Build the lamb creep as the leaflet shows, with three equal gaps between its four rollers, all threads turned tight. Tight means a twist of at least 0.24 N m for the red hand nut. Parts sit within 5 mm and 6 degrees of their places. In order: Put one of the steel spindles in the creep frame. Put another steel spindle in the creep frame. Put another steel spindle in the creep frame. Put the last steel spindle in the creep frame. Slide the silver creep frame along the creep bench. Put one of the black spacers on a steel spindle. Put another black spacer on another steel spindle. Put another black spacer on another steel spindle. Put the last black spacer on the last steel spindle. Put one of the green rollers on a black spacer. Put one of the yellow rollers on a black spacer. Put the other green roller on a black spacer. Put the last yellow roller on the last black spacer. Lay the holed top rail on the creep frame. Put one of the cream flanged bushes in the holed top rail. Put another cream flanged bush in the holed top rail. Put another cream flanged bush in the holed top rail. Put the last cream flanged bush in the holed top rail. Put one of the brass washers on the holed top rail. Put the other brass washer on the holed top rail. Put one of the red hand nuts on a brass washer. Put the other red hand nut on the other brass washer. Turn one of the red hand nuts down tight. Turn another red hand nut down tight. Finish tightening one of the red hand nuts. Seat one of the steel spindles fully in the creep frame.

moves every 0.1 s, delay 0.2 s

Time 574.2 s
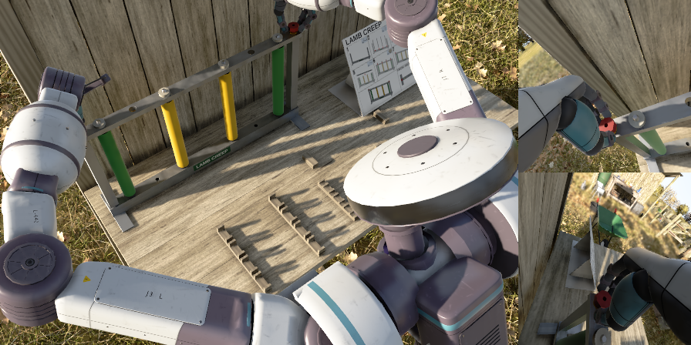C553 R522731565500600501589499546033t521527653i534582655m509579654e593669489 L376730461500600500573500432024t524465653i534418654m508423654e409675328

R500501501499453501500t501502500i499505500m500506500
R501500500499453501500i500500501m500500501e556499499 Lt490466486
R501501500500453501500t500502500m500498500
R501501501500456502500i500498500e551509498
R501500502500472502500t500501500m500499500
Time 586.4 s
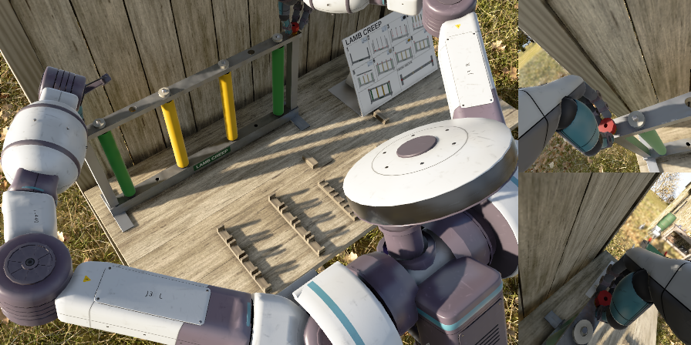C553 R522731566499600501570500571024t520533653i534577655m508577653e604667490 L376730461499600500573500432024t521465653i534419654m509422654e409675328

hold
hold
R501499501500502500500 Lt497465486
R501499501500505500500
R501499501500509500500
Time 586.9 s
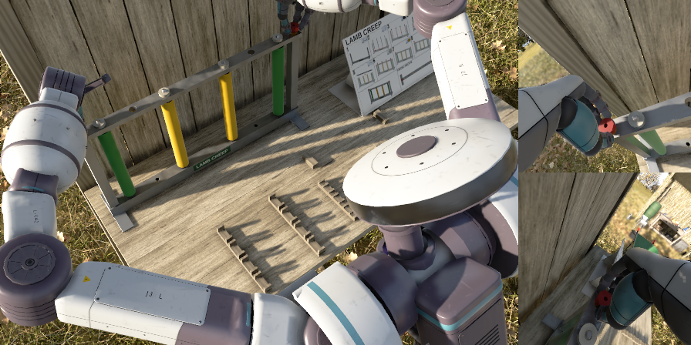C553 R522731566499600501575500566024t520533653i534576654m508577653e601667490 L376730461499600500573500432024t521465653i534419654m509422654e409675328

R501499501500512499500
R501499501500514499500
R501499501500515500500e481501499
R501499500500515500500
R501499500500515499500t507536487m500486494
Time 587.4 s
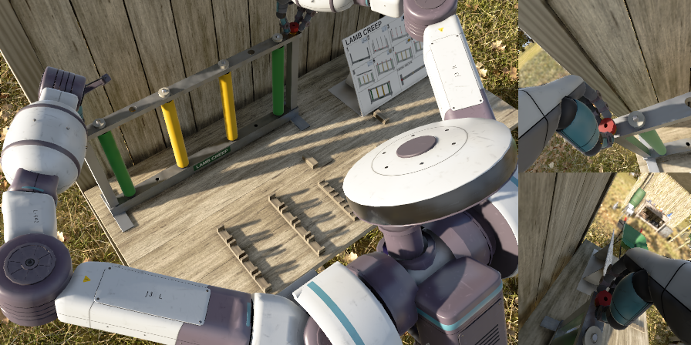C553 R522732566499600501588500548024t520533653i534576654m508577653e594669490 L376730461499600500573500432024t521465653i534419654m509422654e409675328

R501499500500515499500
R501499501500515500500
R501499501500515500500
R501499500500515499500
R501499501500516499500
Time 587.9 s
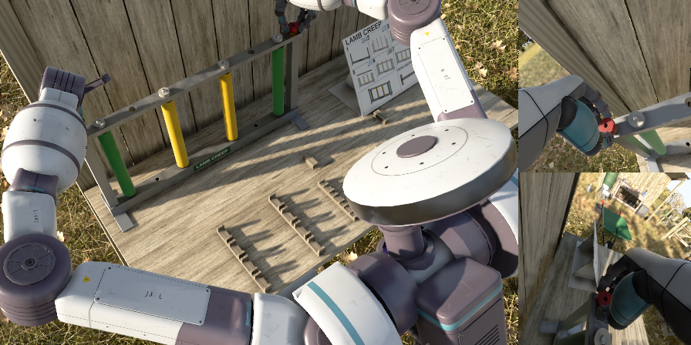C553 R522732566499600501598501521024t521533653i534576654m508577653e586672489 L376730461499600500573500432024t521465653i534419654m509422654e409675328

R501499501500515499500
R501499500500509500500
hold
hold
R500499501t505528492i497485495m500490496
